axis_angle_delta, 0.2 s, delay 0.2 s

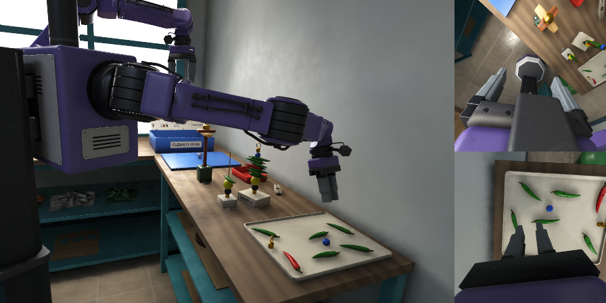R 549 -522 119, -12 -35 -93, -96 29 2, 26. L 522 92 444, 0 0 -100, 0 -100 0, 94. Base. Camera -279 -709 426, 80 56 -23, 58 -81 6

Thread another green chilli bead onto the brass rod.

right position: 4.4 -3.9 -5.5; rotation: -0.26 -0.41 0.87 2.0
left position: 0.1 0.0 0.0; rotation: -0.24 0.97 0.05 0.1
